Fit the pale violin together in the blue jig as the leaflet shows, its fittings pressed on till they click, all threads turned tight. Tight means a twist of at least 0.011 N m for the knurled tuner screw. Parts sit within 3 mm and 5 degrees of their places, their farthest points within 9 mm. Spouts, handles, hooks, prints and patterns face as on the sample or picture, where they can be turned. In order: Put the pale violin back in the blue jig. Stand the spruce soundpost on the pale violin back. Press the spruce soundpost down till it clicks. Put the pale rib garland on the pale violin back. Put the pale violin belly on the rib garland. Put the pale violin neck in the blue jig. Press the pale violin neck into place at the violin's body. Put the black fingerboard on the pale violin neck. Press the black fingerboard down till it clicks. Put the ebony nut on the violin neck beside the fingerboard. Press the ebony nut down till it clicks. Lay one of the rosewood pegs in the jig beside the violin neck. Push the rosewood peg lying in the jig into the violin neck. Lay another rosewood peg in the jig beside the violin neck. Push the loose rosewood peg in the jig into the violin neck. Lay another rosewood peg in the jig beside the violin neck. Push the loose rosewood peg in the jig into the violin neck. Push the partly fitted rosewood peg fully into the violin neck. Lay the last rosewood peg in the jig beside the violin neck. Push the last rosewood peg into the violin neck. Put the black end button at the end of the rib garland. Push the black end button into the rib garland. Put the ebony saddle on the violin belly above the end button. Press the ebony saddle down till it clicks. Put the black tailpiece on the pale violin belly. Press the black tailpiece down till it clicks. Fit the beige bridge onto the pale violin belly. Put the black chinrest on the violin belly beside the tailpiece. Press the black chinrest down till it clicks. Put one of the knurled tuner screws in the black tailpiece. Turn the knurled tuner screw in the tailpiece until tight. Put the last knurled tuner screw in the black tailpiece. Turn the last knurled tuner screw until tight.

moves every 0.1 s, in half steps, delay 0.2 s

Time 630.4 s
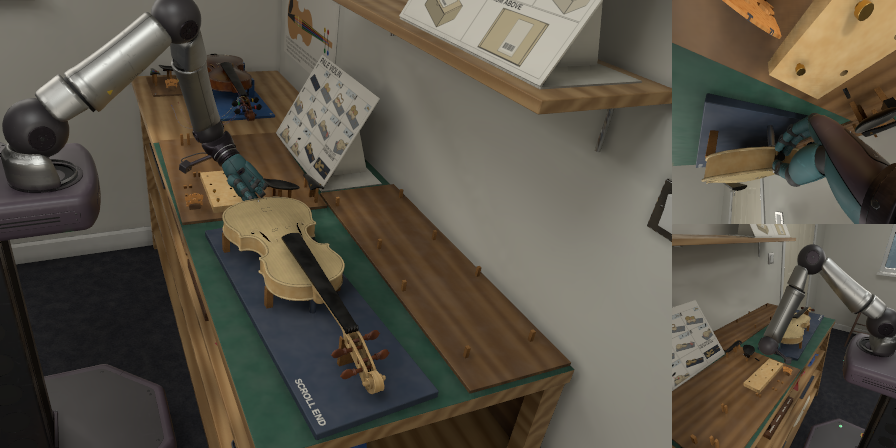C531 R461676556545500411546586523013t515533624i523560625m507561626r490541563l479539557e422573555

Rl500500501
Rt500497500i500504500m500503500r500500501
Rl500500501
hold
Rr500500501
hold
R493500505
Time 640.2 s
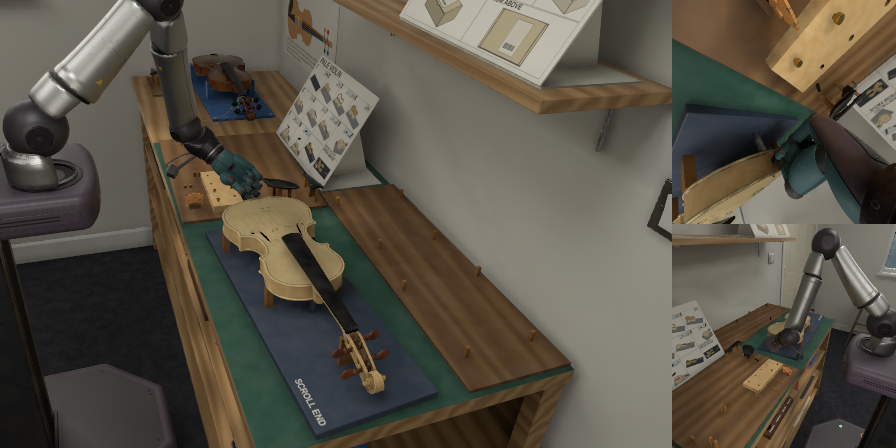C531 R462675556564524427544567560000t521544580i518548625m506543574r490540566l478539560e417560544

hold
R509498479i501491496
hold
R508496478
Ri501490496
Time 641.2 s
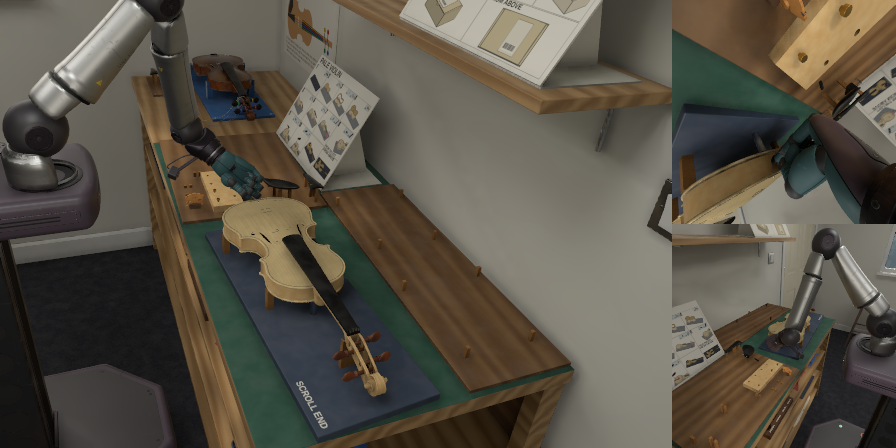C531 R462676554564523427544567560000t521544580i518543623m506543574r490540566l478539560e417560544

R503498490i501495498
hold
hold
Ri499500499
Ri499501500
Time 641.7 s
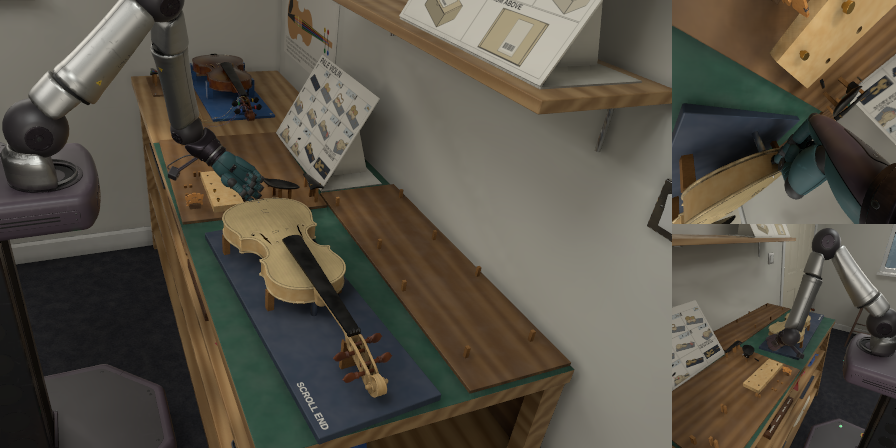C531 R463675554564523426544567559000t521543580i518542622m506543574r490540566l478539560e417560544

R501500496i500499499
R498500499
R495500506
R490498515
R487498523i499502501
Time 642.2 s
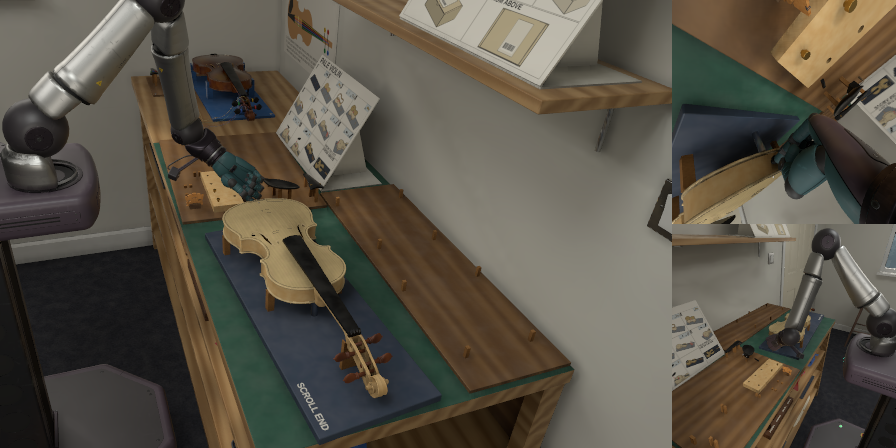C531 R463676554563523426545567559000t521544580i518541621m506543574r490540566l478539560e417561544

R486498524i499504502
Ri499504502
R494498508
Ri499503501
hold
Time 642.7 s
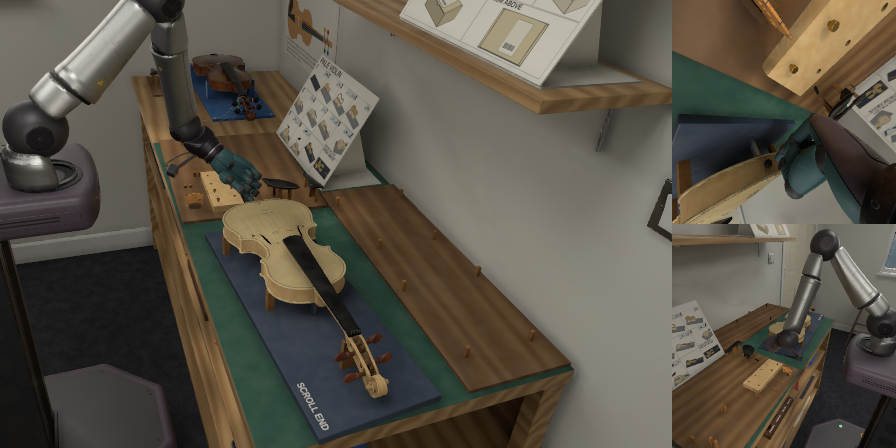C531 R461675558564523426545567559000t521544580i518545624m506543574r490540566l478539560e416561547

hold
Rt500501501i500503501
Rt499499516i498516504
Rt497484537i497536504
Rt495455540i498548499
Rt496450525i500540495
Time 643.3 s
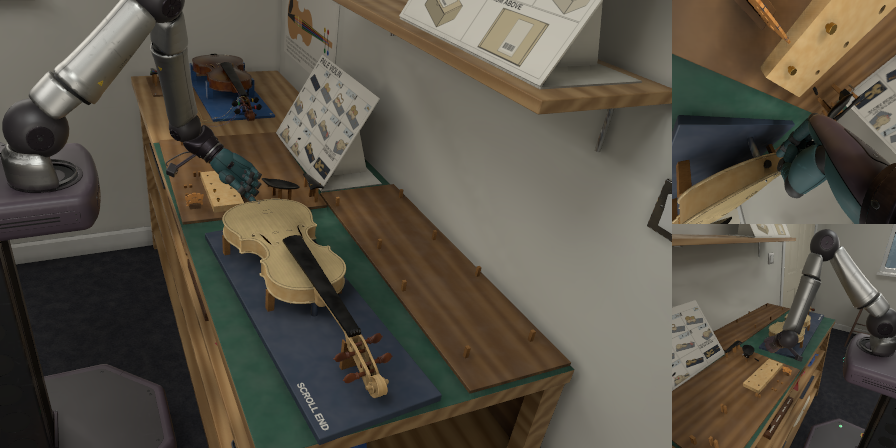C531 R460675558564523426545567559000t520542599i515566628m506543574r490540566l478539560e416561547

Rt498463506l501500500
Rt499482498
hold
hold
R500494503507508498500t500512501i500493500
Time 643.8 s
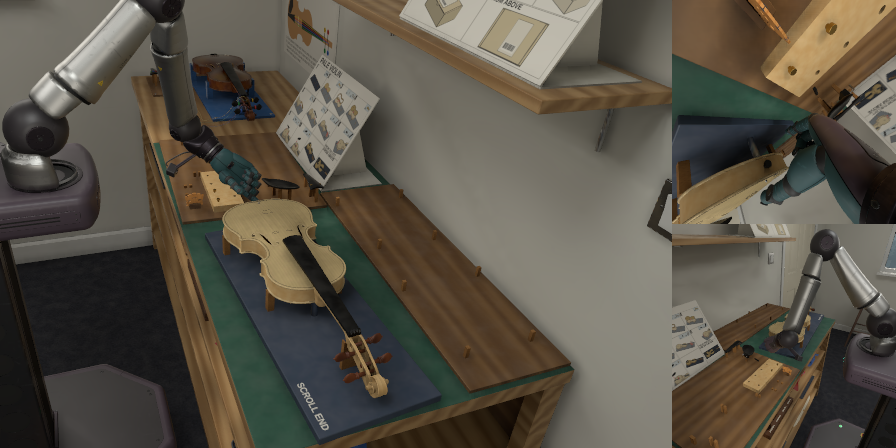C531 R460675558564523426545567559068t515489623i515601625m506543574r490540566l479539560e416561547

R502488507515516494500t500516499i500489500
R503482513525524492500t500514497i500490499
R503478515529530490500t500510491i500490489
R503476518533534488500t500512484i500488482e498492486
R503476518533536488500t501511486i501490485
R505474519536536488500t500512492i501490493
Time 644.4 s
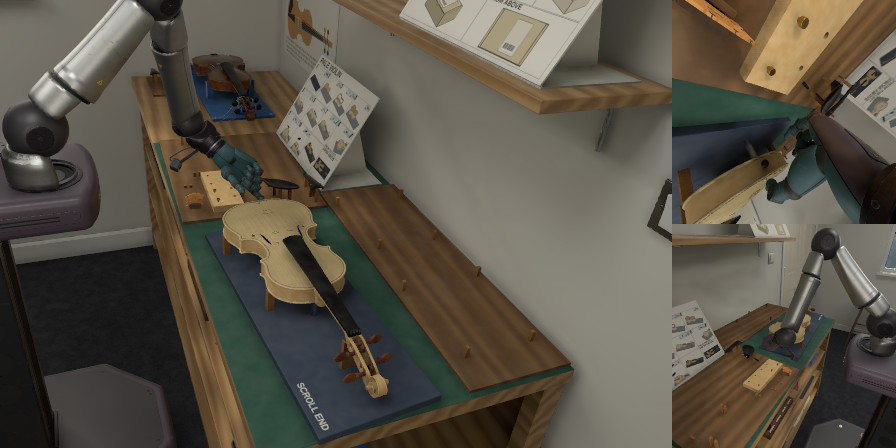C531 R461673560555530422555557560040t516509618i515584619m506543574r490540566l479539560e415560545

R505476517534536489500t501510497i502490498
R505476517536536488500t501508500i501494500
R503482515533536488500t501505498i501495498m501500499r500500499l500500499
R503486515534536486500t500498500i500496500m501500500r500501500l501500500
R503490515533536488500t500501499i501496499l501500500
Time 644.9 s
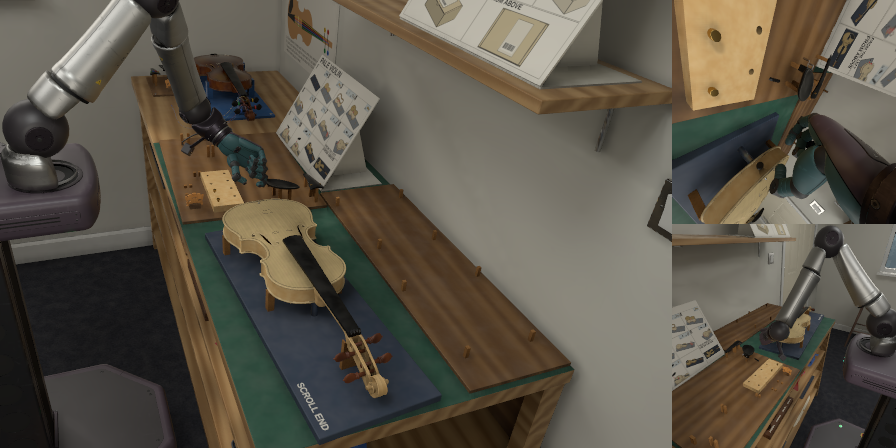C531 R461669564538545419574538556016t517525607i517570608m506543574r490540566l479539560e415558543

R503492515534536486500t500510497i502486495m500500498r500500498l500500498
R503496513533536488500t500503501i500500501m499500500r500499500l500500501
R503498513536536488500t501506498i501496499m499500500r500500499l500500499
R503500513534536489500t500497502i499506503m500500502r500500501l500500501
R501502511536536488500
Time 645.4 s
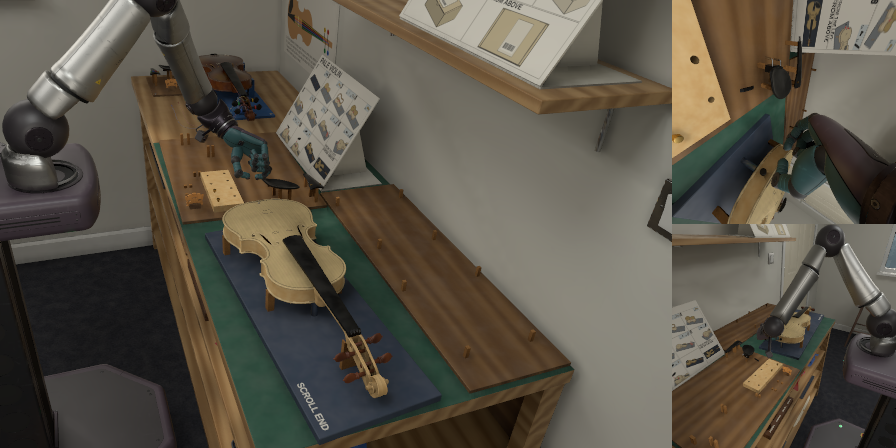C531 R461668568522561424589519542007t517531605i518561606m506543573r490540565l479539559e415558543

R501502511533536488500
R501502511534536486500
R501502511533536488500
R500502510534536489500
R500502510534536489500
